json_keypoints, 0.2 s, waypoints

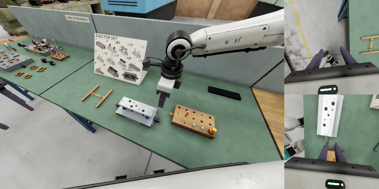R 404 -135 131, 2 0 -100, 86 -51 1, 25. L 376 441 171, 0 0 -100, 87 -50 0, 72. Base. Head -7 49. Camera 147 -9 495, 65 -8 -75, -12 -99 0
{"right": {"points": [402.5, -135.5, 251.0, 384.9, -123.5, 130.8, 423.9, -146.4, 131.3]}, "left": {"points": [375.9, 441.0, 290.7, 416.1, 418.0, 170.8, 336.4, 463.9, 170.5]}, "base": [0.0, 0.0, 0.000], "head": [-0.119, 0.851]}

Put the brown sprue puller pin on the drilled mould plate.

{"right": {"points": [378.9, -225.6, 248.2, 359.9, -214.3, 128.1, 398.9, -237.2, 128.3]}, "left": {"points": [376.3, 440.6, 291.0, 416.1, 417.5, 171.0, 337.0, 464.5, 170.9]}, "base": [-0.2, 0.1, 0.000], "head": [-0.109, 0.848]}
